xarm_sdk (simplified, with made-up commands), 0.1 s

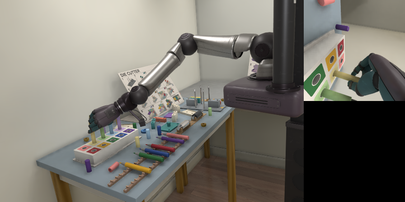R 514 526 101, 77 34 -53, -38 92 4, 4, tips 16 34 124, 16 60 125, 6 45 63, -10 43 56, -22 42 51. Base. Camera -356 853 420, 78 -58 -25, -61 -78 -11
arm.set_servo_cartesian([513.6, 526.0, 100.9, 176.1, 57.7, -160.7])
arm.set_gripper_position(34)
arm.move_thumb(15.6, 34.1, 124.3)
arm.move_index(16.0, 60.5, 125.4)
arm.move_middle(6.5, 45.3, 62.8)
arm.move_ring(-9.9, 43.1, 55.8)
arm.move_little(-21.9, 41.5, 50.9)
base.move(0.0, 0.0, 0.0)

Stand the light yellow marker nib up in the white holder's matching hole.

arm.set_servo_cartesian([513.8, 526.1, 93.8, 176.1, 57.7, -160.7])
arm.set_gripper_position(0)
arm.move_thumb(17.1, 45.1, 121.2)
arm.move_index(17.5, 49.6, 121.3)
arm.move_middle(6.4, 44.6, 63.6)
arm.move_ring(-10.3, 42.5, 55.9)
arm.move_little(-21.5, 41.5, 50.9)
